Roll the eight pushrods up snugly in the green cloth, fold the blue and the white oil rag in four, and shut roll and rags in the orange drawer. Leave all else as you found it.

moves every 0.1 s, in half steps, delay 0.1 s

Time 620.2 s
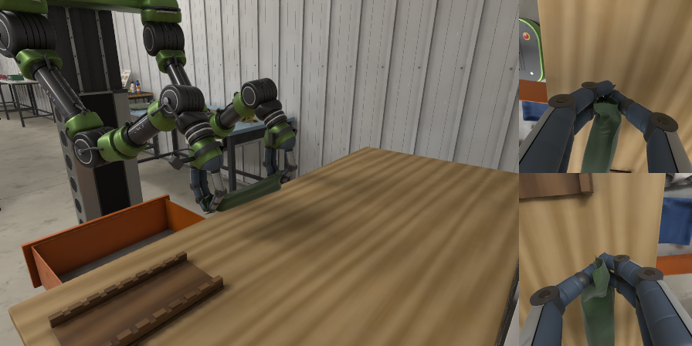C520 R469583425500600500426500568000t500487645i512500647m488502647e386562474 L511583466499600500577501437000t500510645i512500647m488497647e447562538

B498490500
B497490500
B497491500
B498491500
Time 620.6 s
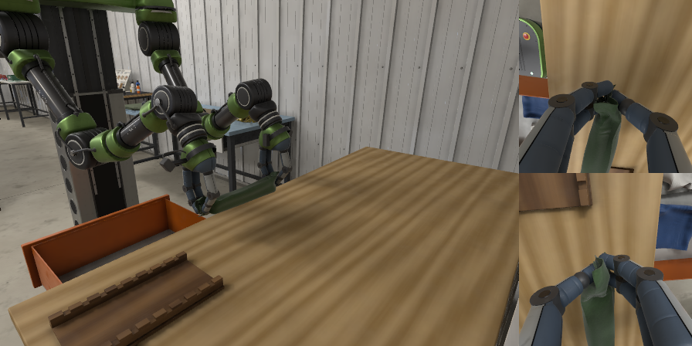C520 R466583422500600500426500568000t500487645i512500647m488502647e382561472 L508583464499600500577501437000t500510645i512500647m488497647e443562535

B498492500
B498493500
B498494500
B499496500
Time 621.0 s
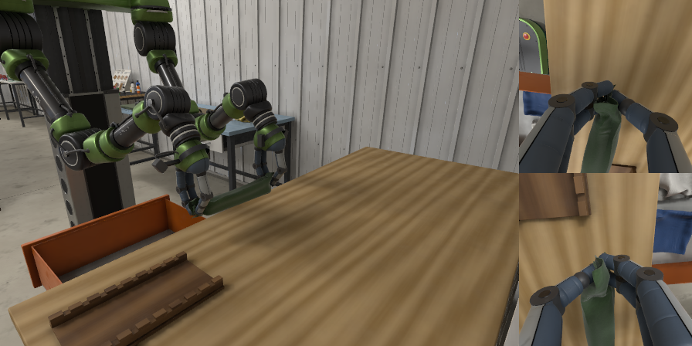C520 R462583420500600500426500568000t500487645i512500647m488502647e379562470 L505583461499600500577501437000t500510645i512500647m488497647e440562533

B499497500
hold
hold
B500499500
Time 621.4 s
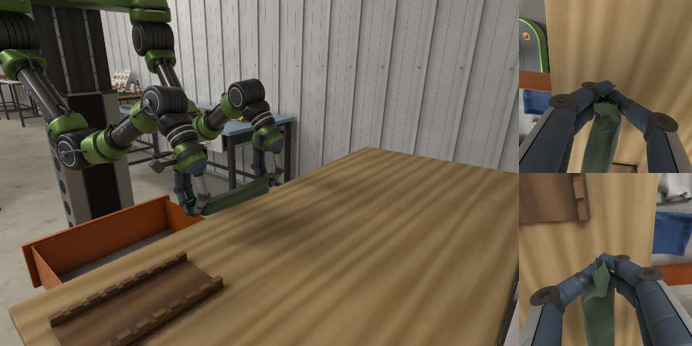C520 R461583420500600500426500568000t500487645i512500647m488502647e378562469 L504583461499600500577501437000t500510645i512500647m488497647e439562533

B499497500
B499495500
B498494500
B498492500
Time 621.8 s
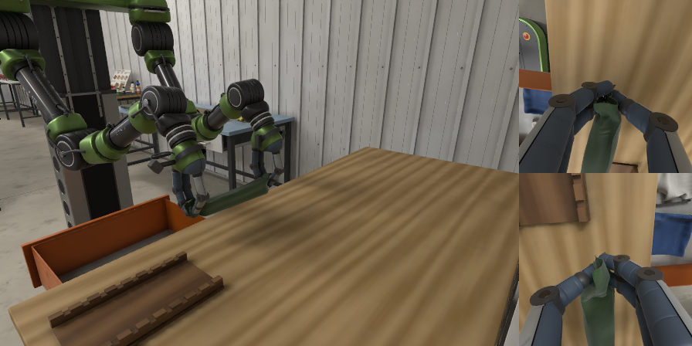C520 R460583419500600500426500568000t500487645i512500647m488502647e377562468 L503583460499600500577501437000t500510645i512500647m488497647e438562532

B498491500
B498491500
B497491500
B497490500
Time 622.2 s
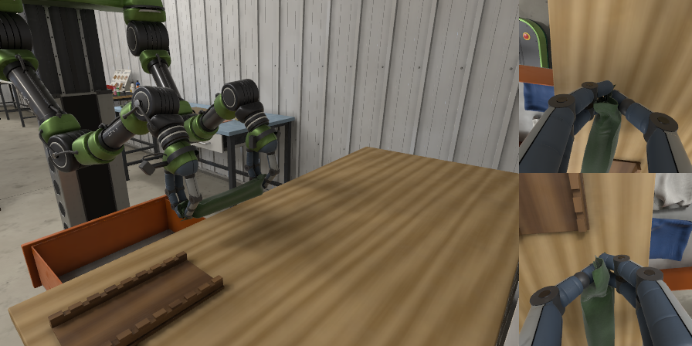C520 R457583417500600500426500568000t500487645i512500647m488502647e374562466 L499583458499600500577501437000t500510645i512500647m488497647e435562530

B497490500
B497490500
B498491500
B498491500
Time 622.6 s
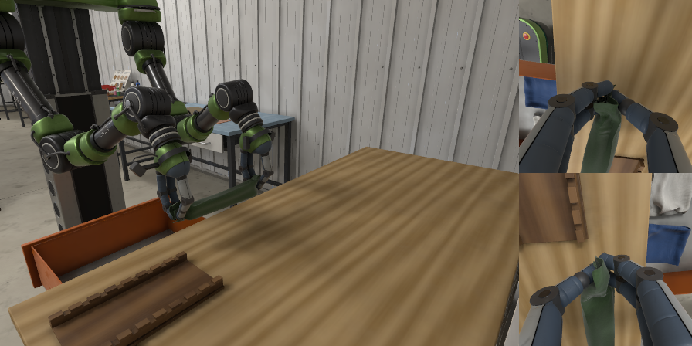C520 R453583415500600500426500568000t500487645i512500647m488502647e370562464 L495583456499600500577501437000t500510645i512500647m488497647e431562528

B498492500
B498493500
B498494500
B498495500
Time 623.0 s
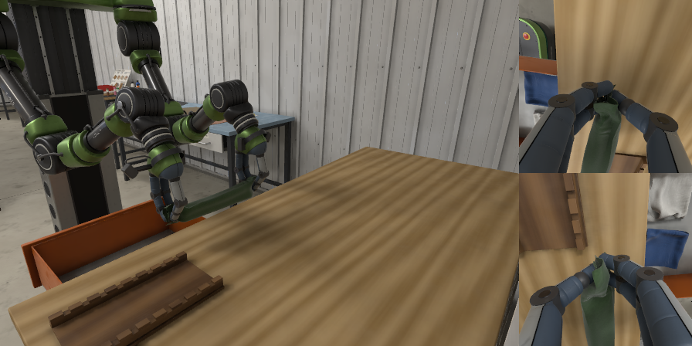C520 R450583413500600500426500568000t500487645i512500647m488502647e367562462 L493583454499600500577501437000t500510645i512500647m488497647e428562526

B499496500
hold
hold
B500499500
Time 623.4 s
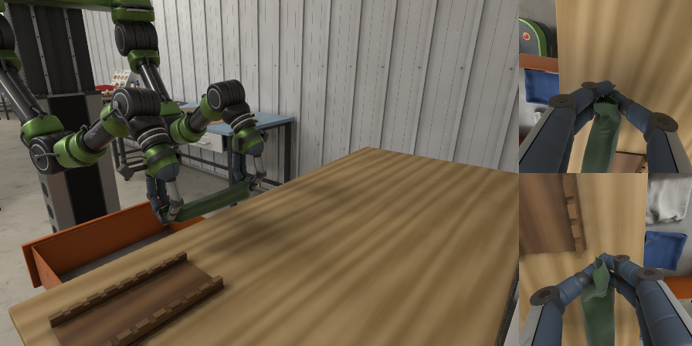C520 R449583412500600500426500568000t500487645i512500647m488502647e366562461 L491583453499600500577501437000t500510645i512500647m488497647e427562525

B499497500
B499496500
B498495500
B498493500
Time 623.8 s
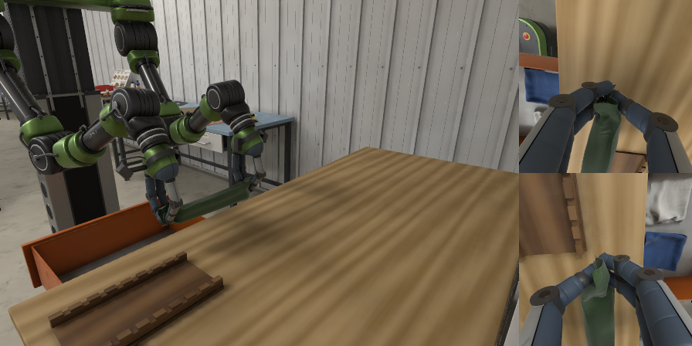C520 R448583412500600500426500568000t500487645i512500647m488502647e365562461 L491583453499600500577501437000t500510645i512500647m488497647e426562524

B498492500
B498492500
B498491500
B497490500
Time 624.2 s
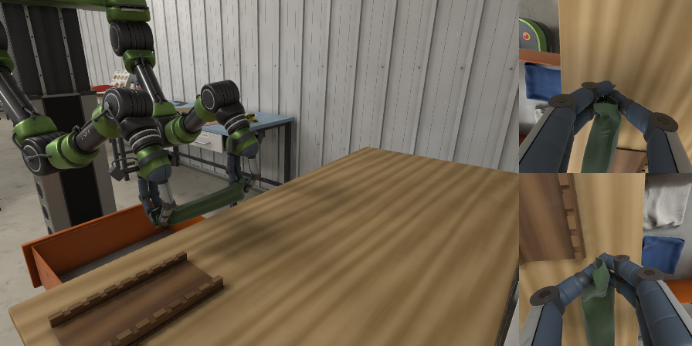C520 R445583410500600500426500568000t500487645i512500647m488502647e362562459 L487583451499600500577501437000t500510645i512500647m488497647e423562523

B497490500
B497490500
B498490500
B498491500
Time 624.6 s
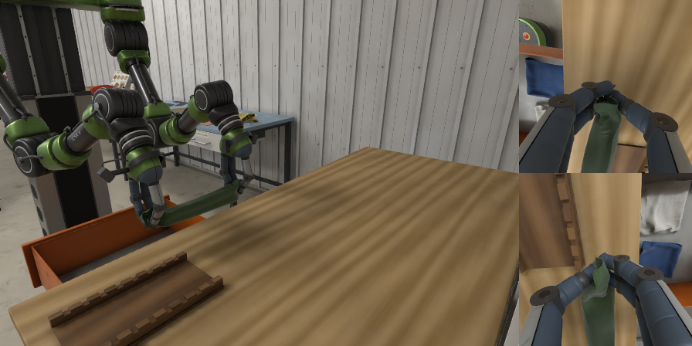C520 R441583407500600500426500568000t500487645i512500647m488502647e358562457 L483583448499600500577501437000t500510645i512500647m488497647e419562520

B498491500
B497492500
B498493501
B498494500
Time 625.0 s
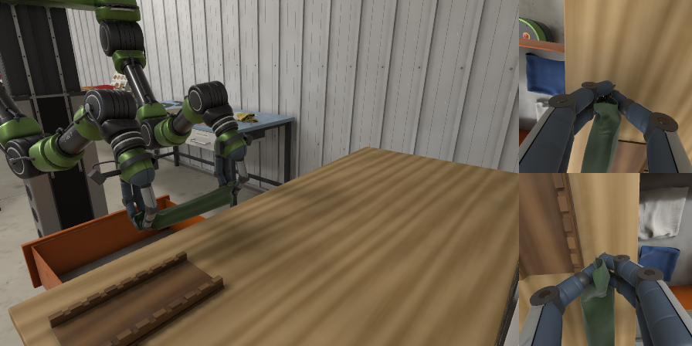C520 R438583405500600500426500568000t500487645i512500647m488502647e355562455 L480583446499600500577501437000t500510645i512500647m488497647e416562518

B499495500
hold
B500499500
B499499500
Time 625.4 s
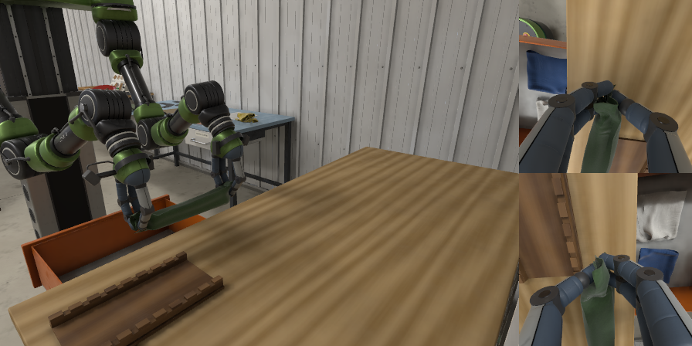C520 R436583404500600500426500568000t500487645i512500647m488502647e353562453 L479583445499600500578501437000t500510645i512500647m488497647e414562517

B499497500
B499494500
B498491500
B497489500
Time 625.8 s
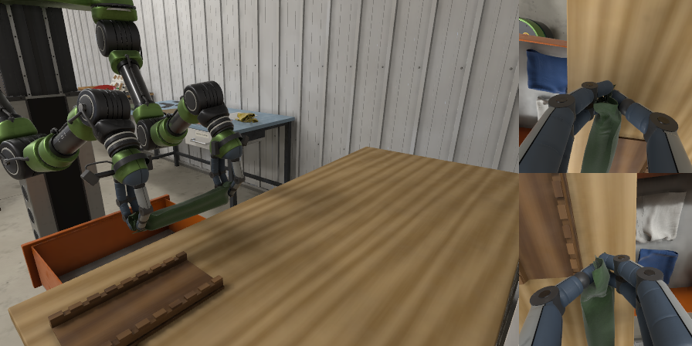C520 R435583404500600500426500568000t500487645i512500647m488502647e352562453 L478583445499600500578501437000t500510645i512500647m488497647e413562516

B496487500
B496485500
B496484500
B496485500
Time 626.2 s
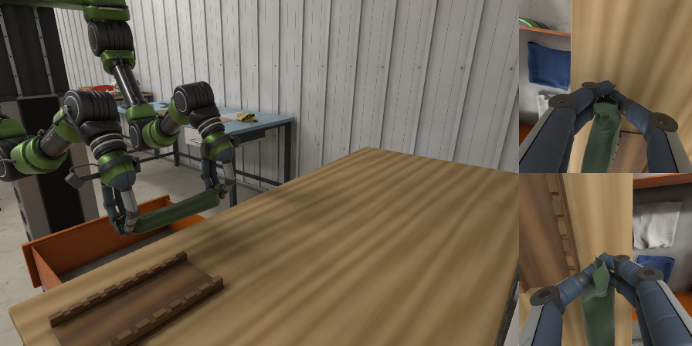C520 R430583400500600500426500568000t500487645i512500647m488502647e347562450 L472583441499600500577501437000t500510645i512500647m488497647e408562513

B496486500
B496487500
B497488500
B497490500
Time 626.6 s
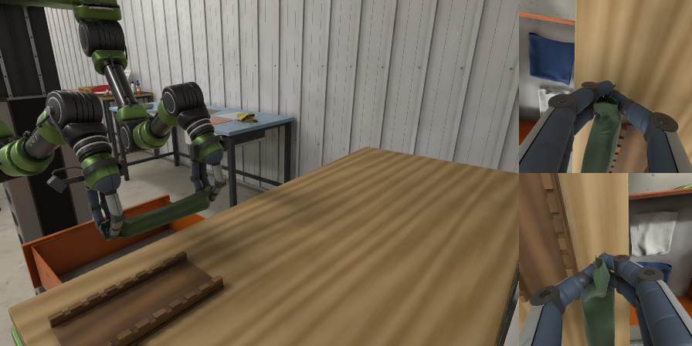C520 R425583397500600500426500568000t500487645i512500647m488502647e342562446 L467583438499600500577501437000t500510645i512500647m488497647e402562510

B498493500
B499496500
hold
hold
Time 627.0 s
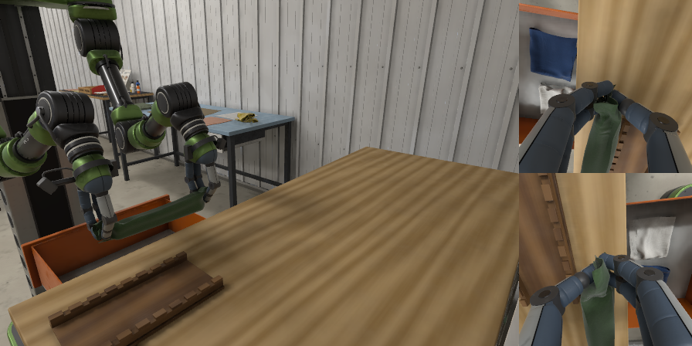C520 R422583395500600500426500568000t500487645i512500647m488502647e339562445 L464583436499600500577501437000t500510645i512500647m488497647e400562508

hold
hold
hold
R494498505 L494496505
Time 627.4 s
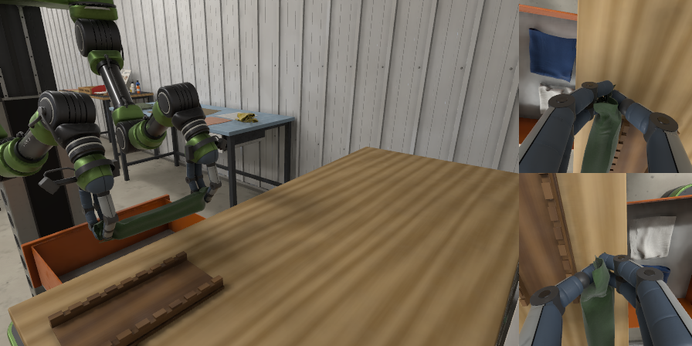C520 R422583395500600500426500568000t500487645i512500647m488502647e339561445 L465583437499600500578501437000t500510645i512500647m488497647e400562508

R491498508 L491498508
R484500515 L484500515
R476502522 L476502525
R467504530 L466502532
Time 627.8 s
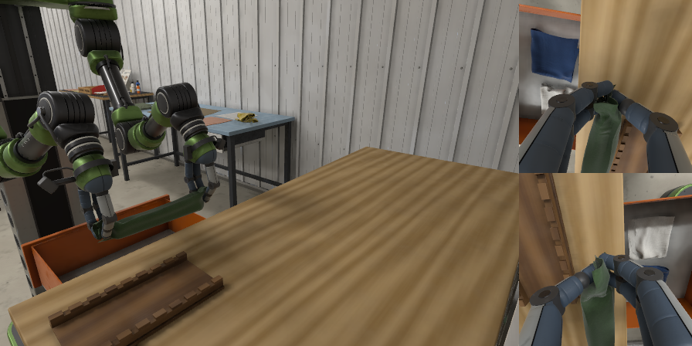C520 R421583397500600500426500568000t500487645i512500647m488502647e338562445 L463583438499600500577501437000t500510645i512500647m488497647e399563509

R462504537 L461504538
R457506540 L456504542
R455506543 L453506545500498500500
R453508545 L452506547
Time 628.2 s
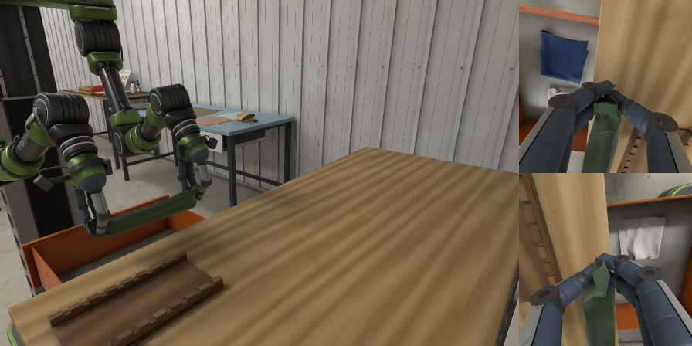C520 R415584402500600500426500568000t500487645i512500647m488502647e333566449 L457584444499600500578500437000t500510645i512500647m488497647e395567513

R453508545 L452508547
R453510545502498501500 L452510547
R453514545 L452512547502498501500
R453516545500498503500 L452516547504498501500
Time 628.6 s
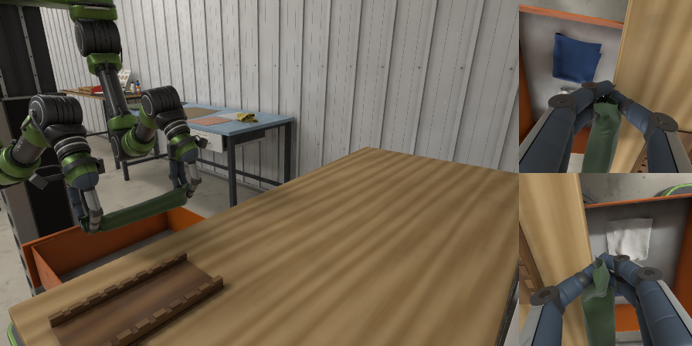C520 R408586409500600500426500567000t500487645i512500647m488502647e327571453 L450586451499600500578500437000t500510645i512500647m488497647e389572520

R452520544499500504500 L451518548
R452522544501500506500 L451520548504500501500
R452524544501500506500 L449522547504500501500
R451524545501498506500 L451524545506500502500
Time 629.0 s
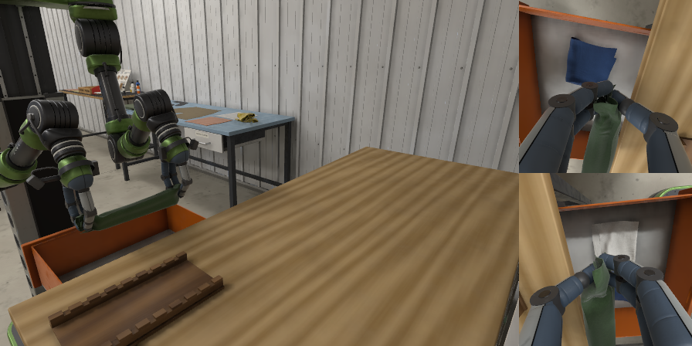C520 R400590416498600500426498567000t500487645i512500647m488502647e320575458 L442589459499600502578502438000t500510645i512500647m488497647e383576526

R451524545501498506500 L451524545506498502500
R452524544501498506500 L452524547506498502500
R453524542501500506500 L451524548506498502500
R455526543501500506500 L452526547
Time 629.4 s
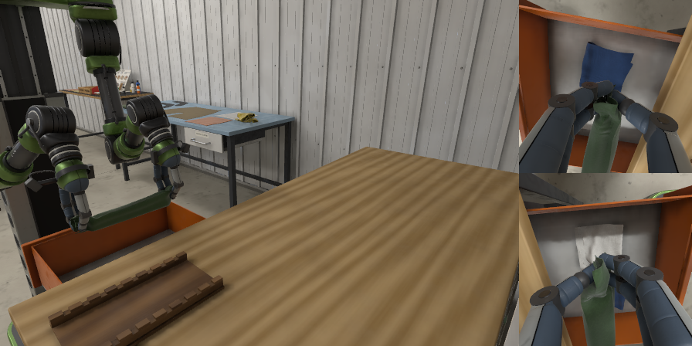C520 R393594423495600500425496566000t500487645i512500647m488502647e312578462 L435594466498600505579504438000t500510645i512500647m488497647e377579533

R454528541501500506500 L452526544506500502500
R457530540501498506500 L457530540506500502500
R461532535500498507500 L459532537509500502500
R465536533501498508500 L465538533509500502500
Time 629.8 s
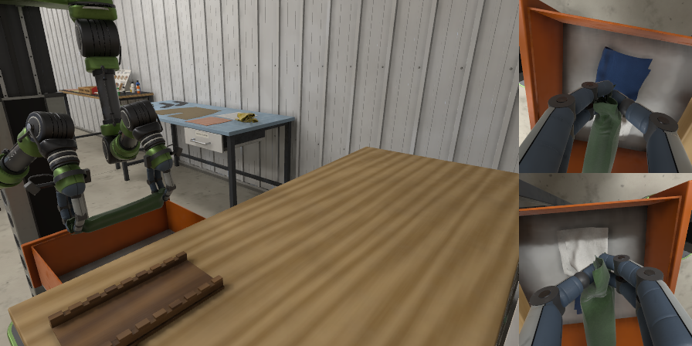C520 R387598429492600501425494566000t500487645i512500647m488502647e305580466 L428598472497600508579507439000t500510645i512500647m488497647e371581540

R467540530501500508500 L467540530509500502500
R469542527501500508500 L468542529508500503500
R471544525500500510500 L469542527509500502500
R472544524 L472542527509500502500
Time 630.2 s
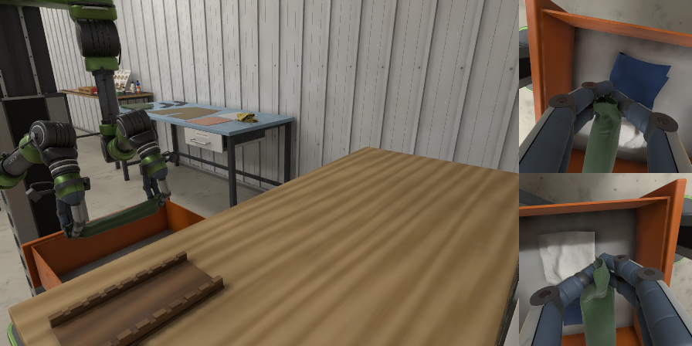C520 R381606435487599501425489565000t500487645i512500647m488502647e299581468 L422605478496599513578511439000t500510645i512500647m488497647e366582546

R473544525500498507500 L473544525509500502500
R476542522500500507500 L476542522
R478542519501500508500 L478542519506500502500
R484538515500500507500 L484538515506500502500
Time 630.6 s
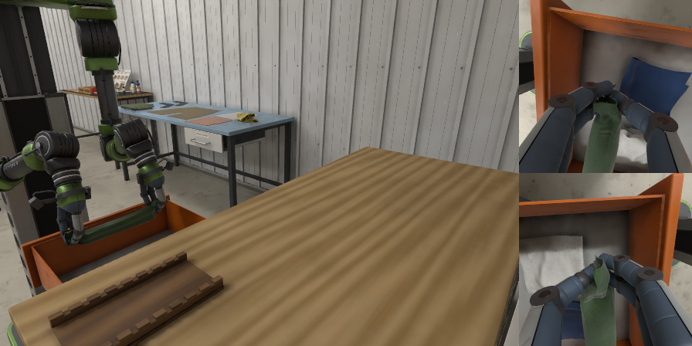C520 R377612438483599501425487565000t500487645i512500647m488502647e294582470 L418612481495598517578514439000t500510645i512500647m488497647e363582551

R487536510501500506500 L488538513
R490536507499500504500 L490536510504500501500
R491534506 L492534507
R491534506500498503500 L494532505503500500500
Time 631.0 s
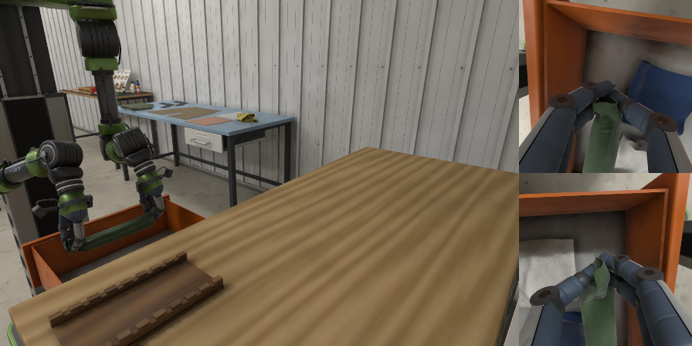C520 R375619440479598501426483565000t500487645i512500647m488502647e292582471 L416619483494598520578517440000t500510645i512500647m488497647e361582554

R494532505500498503500 L494532505503500500500
R494532505500500503500 L494532505503500500500
R495532504499500504500 L495530506503500500500
R495528504 L496528505503500500500
